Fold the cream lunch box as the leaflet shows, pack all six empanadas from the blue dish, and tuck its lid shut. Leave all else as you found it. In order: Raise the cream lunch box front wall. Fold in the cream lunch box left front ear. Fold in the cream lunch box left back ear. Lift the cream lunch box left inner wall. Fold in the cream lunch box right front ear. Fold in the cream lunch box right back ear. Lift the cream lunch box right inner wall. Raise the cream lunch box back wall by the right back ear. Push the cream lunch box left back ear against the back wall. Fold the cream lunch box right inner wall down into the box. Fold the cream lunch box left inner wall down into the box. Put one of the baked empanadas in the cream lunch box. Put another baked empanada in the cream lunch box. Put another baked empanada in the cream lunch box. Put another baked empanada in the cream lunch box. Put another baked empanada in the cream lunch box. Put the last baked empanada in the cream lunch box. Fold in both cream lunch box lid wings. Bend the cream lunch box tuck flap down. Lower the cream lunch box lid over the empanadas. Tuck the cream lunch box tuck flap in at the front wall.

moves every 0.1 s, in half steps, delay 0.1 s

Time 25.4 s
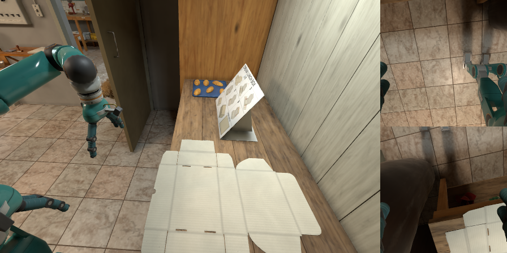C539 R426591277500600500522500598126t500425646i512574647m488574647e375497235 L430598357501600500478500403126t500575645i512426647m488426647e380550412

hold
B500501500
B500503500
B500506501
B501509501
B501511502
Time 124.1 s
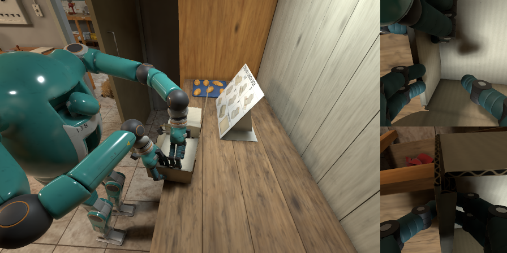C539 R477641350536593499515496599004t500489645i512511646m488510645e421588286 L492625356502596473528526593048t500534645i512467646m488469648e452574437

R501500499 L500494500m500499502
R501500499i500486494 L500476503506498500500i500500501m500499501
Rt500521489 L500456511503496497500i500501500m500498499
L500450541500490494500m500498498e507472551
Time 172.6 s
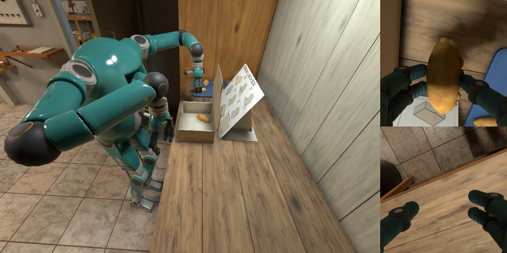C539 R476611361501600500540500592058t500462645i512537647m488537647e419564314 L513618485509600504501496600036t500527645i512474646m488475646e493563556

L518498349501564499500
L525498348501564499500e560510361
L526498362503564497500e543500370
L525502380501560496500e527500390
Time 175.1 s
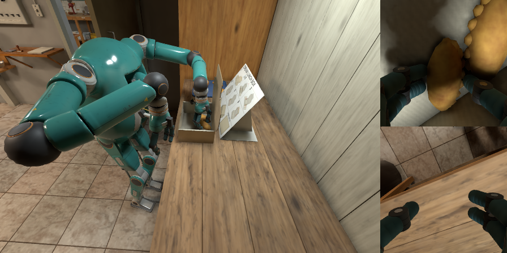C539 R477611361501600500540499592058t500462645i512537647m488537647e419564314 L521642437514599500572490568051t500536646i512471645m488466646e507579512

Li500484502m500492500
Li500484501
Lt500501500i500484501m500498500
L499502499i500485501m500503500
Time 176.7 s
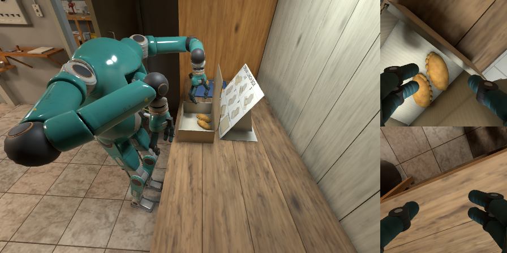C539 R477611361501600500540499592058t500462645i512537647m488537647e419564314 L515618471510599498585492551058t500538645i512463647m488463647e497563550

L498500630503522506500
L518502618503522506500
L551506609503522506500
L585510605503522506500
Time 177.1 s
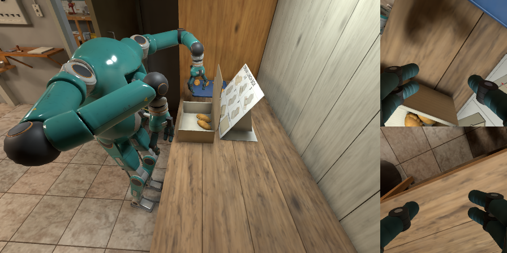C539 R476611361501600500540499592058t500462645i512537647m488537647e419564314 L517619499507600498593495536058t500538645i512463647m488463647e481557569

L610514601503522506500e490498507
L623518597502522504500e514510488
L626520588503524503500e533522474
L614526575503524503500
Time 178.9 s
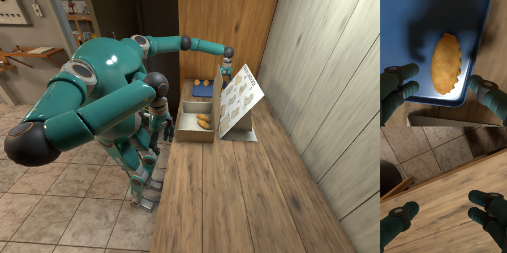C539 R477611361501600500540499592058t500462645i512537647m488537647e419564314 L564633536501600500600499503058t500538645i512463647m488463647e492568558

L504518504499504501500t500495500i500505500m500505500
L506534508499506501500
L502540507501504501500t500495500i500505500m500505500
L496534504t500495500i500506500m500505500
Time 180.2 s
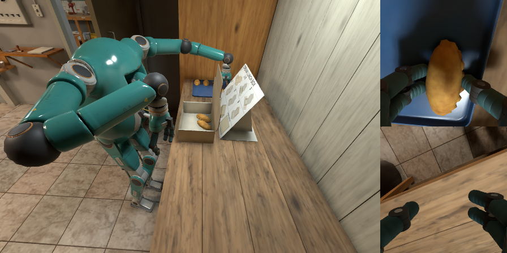C539 R476611361501600500540499592058t500462645i512537647m488537647e419564314 L564643537501600500600499500038t500528645i512475646m488472646e492573557

hold
hold
L499488501
L496464499
L491436489499498499500
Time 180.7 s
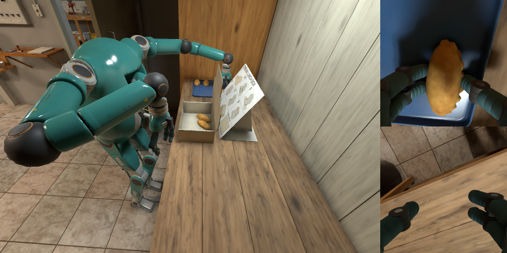C539 R477611361501600500540500592058t500462645i512537647m488537647e419564314 L563640537500600501600500500037t500528645i512475647m488473646e492571558

L477424478499494499500t500495499i500503499m500503499e485454522
L457434464500488500500t500494499i500504499m500504499
L436454451497484500500
L413468437497482500500
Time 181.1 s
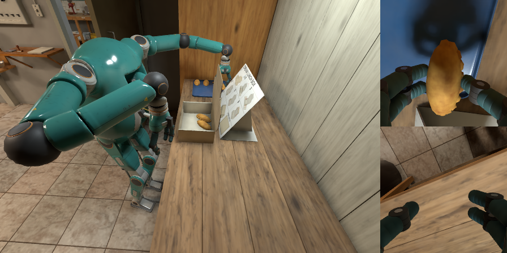C539 R476611361501600500540499592058t500462645i512537647m488537647e419564314 L556627531501600500600499506036t500527645i512475647m488473646e487563564

L393470427497482500500
L380474414497480500500
L378480407497480500500
L388484400496480502500
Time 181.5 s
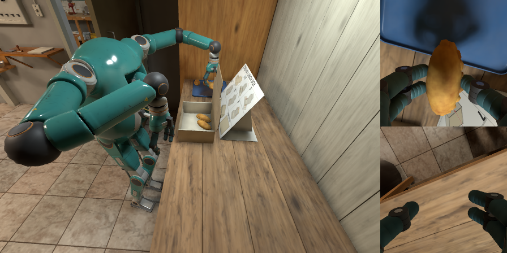C539 R476611361501600500540499592058t500462645i512537647m488537647e419564314 L532621514502600498598498521036t500527645i512475647m488473646e479557571

L406488392496480502500e522498482
L436492387497480500500
L466494385496480499500
L489496374494480500500
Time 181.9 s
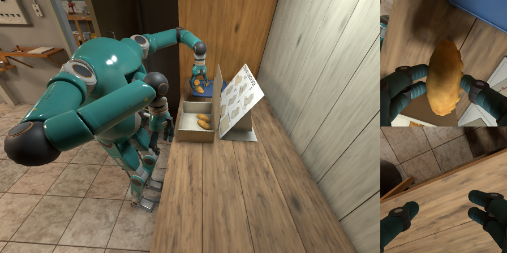C539 R476611361501600500540500592058t500462645i512537647m488537647e419564314 L513619488503600496593498537036t500527645i512475647m488473646e488560562

L506498363496480502500
L514498351497478500500
L515498347496478499500e562514361
L517498348496480499500e545506359
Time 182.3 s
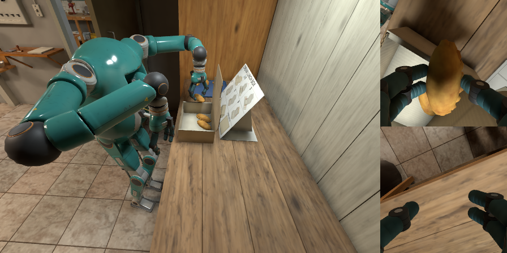C539 R477611361501600500540500592058t500462645i512537647m488537647e419564314 L515618456504600494586500552036t500527645i512475647m488473646e505565534

L519500358496480499500
L518500376497480497500
L515506399497482497500
L512522423496486499500
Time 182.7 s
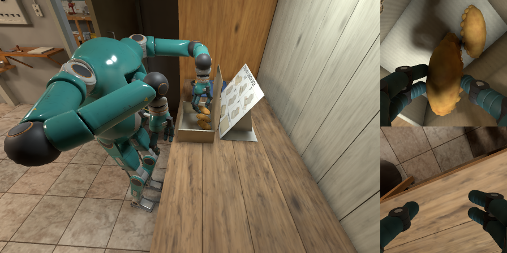C539 R477611361501600500540500592058t500462645i512537647m488537647e419564314 L518618428505600493577500564036t500527645i512475647m488473646e509567507

L507546446496490499500
L503566470499492499500
L501576487
L500574497
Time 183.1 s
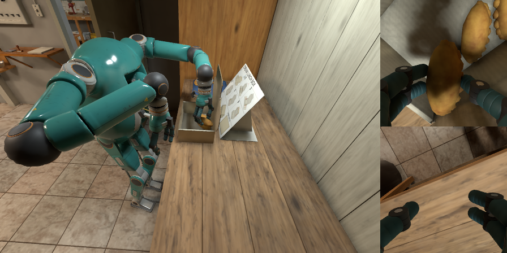C539 R477611361501600500540500592058t500462645i512537647m488537647e419564314 L519629420506600493573501568036t500527645i512475647m488473646e507574499

L499564501
L500548503
L500534500t500496499i500503499m500503499
L500518500
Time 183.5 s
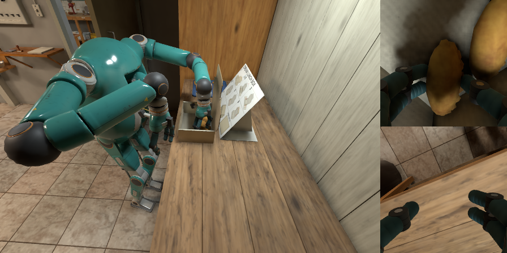C539 R477611361501600500540499592058t500462645i512537647m488537647e419564314 L519642420506600492573501568036t500527645i512475647m488473646e506580499

Lt500495499i500504499m500504499
Lt500494499
hold
Lt500495499i500503500m500503500
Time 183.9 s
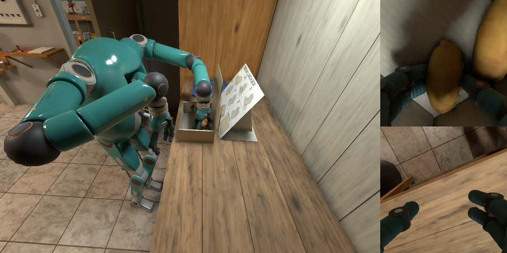C539 R476611361501600500540499592058t500462645i512537647m488537647e419564314 L519643420506600492573501568036t500527645i512475646m488473646e506581499

Lt500499500i500501500m500501500
Lt500501500i500499500m500499500
Lt500502500i500498500m500498500
Lt500504500i500496500m500496500
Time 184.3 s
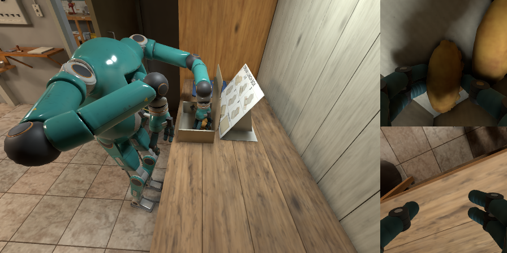C539 R476611361501600500540499592058t500462645i512537647m488537647e419564314 L519643420506600492573501568038t500528645i512475646m488472646e506581499

Lt500505500i500495500m500495500
Lt500510500i500488501m500493500
Lt500511500i500486501m500494500
Lt500510500i500486501
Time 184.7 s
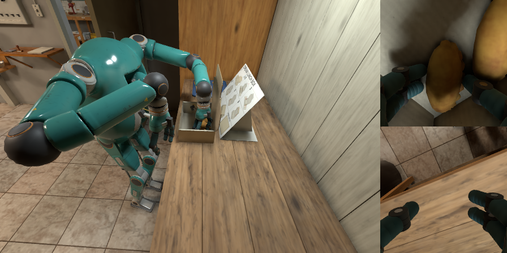C539 R477611361501600500540499592058t500462645i512537647m488537647e419564314 L519643420506600492573501568053t500537645i512468646m488465646e506581499

Lt500505500i500488501
L499500501t500499500i500490501
L500484500e504484501
L500462500t500496500i500503500m500503500
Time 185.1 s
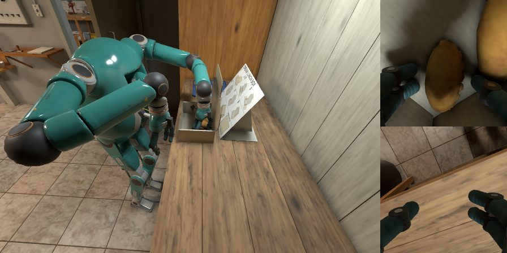C539 R477611361501600500540499592058t500462645i512537647m488537647e419564314 L519643420506600492573501568063t500540645i512458647m488464646e507579499

L501430499t500490499i500513499m500508499
L500412503t500484497i500518498m500513498
L499410518t500500501i500501500m500498500
L495424540t500507501m500492501
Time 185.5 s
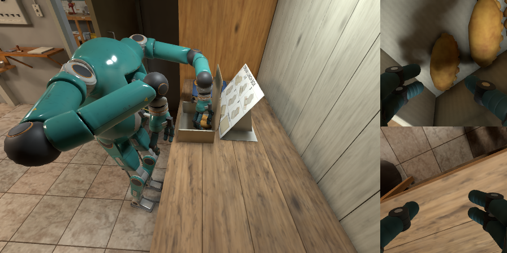C539 R477611361501600500540499592058t500462645i512537647m488537647e419564314 L519627421506599492573501568040t500528644i512470646m488472645e508570501

L493456565501498501500
L490486587
L483498608503498503500
L481498625e481490619
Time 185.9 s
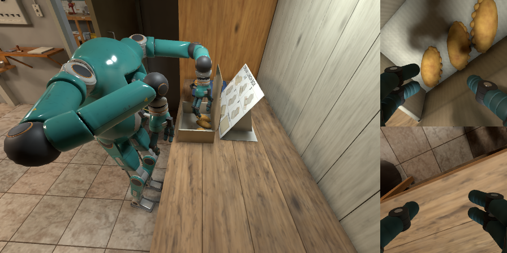C539 R477611361501600500540499592058t500462645i512537647m488537647e419564314 L517618440506600493572501569057t500537645i512464646m488463646e508567519

L480500638e467484631
L480500643503498503500
L484500645
L490498642503500503500
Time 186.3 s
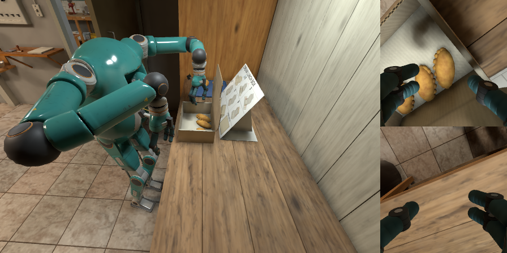C539 R477611361501600500540499592058t500462645i512537647m488537647e419564314 L513618471505600494572501570057t500537645i512464646m488463646e498564549

L497500637503500503500
L507500633503498503500
L524502629503498503500
L541502629503498503500
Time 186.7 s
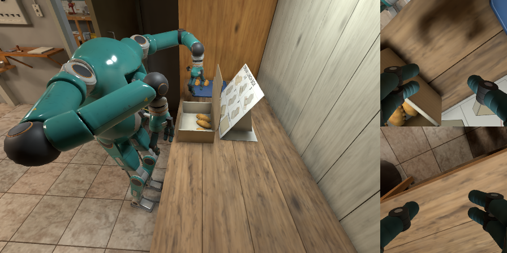C539 R476611361501600500540499592058t500462645i512537647m488537647e419564314 L514618498504600495571501570057t500537645i512464646m488463646e479556571

L556506630503498503500
L569508631
L579510632504500501500e483490509
L584510629504500501500
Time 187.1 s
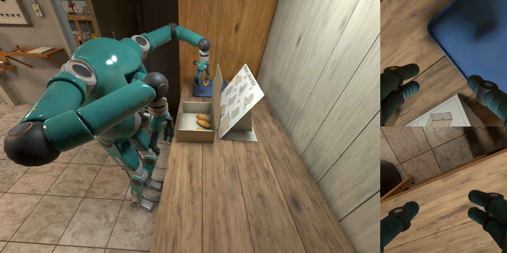C539 R476611361501600500540499592058t500462645i512537647m488537647e419564314 L530620530502600497570501571057t500537645i512464646m488463646e469552577

L587512621
L584516612503498500500
L576518600504498501500
L570520589
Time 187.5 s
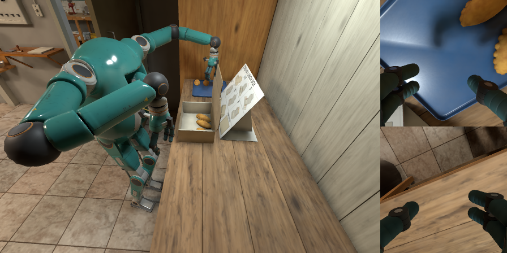C539 R477611361501600500540499592058t500462645i512537647m488537647e419564314 L549623556501600498569501572057t500537645i512464646m488463646e475558574

L556522572503500500500
L543526557503500500500
L530536542503500500500
L521544528
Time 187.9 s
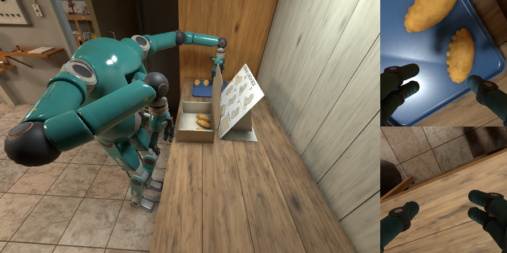C539 R477611361501600500540499592058t500462645i512537647m488537647e419564314 L559629569500600499569501572057t500537645i512464646m488463646e484565567

L512530517503500500500
hold
hold
L500500497
